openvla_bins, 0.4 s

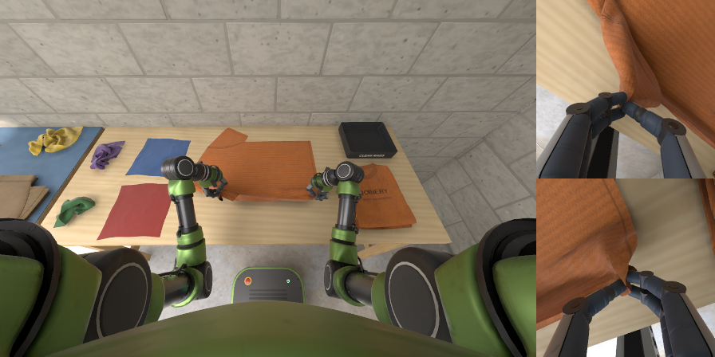R 223 79 834, 0 53 85, 93 31 -20, 0, tips 0 -7 142, 12 7 144, -12 8 145. L -213 54 755, 0 52 85, 84 -46 28, 0, tips 0 4 141, 12 -7 144, -12 -6 144. Base. Head 0 58. Camera 832, 0 -53 -85

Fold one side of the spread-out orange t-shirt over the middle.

128 147 131 128 128 128 0 128 128 128 128 128 128 128 128 128 128 170 125 128 128 128 0 128 128 128 128 128 128 128 128 128 128 128 128 128 128
